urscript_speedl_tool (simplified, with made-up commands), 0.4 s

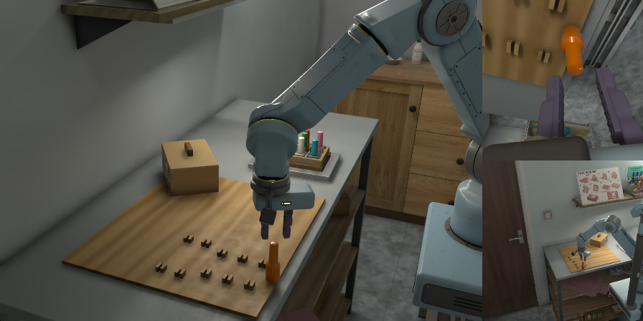R 59 519 845, 0 100 0, 99 0 13, 28. Base. Camera 634, 1 41 91, 100 -2 0

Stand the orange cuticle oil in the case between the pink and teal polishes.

speedl(in_tool([0.001, 0.007, 0.083, 0.00, 0.00, 0.00]), a=5)
rq_move(154)
set_base([0.000, 0.000, 0.000])
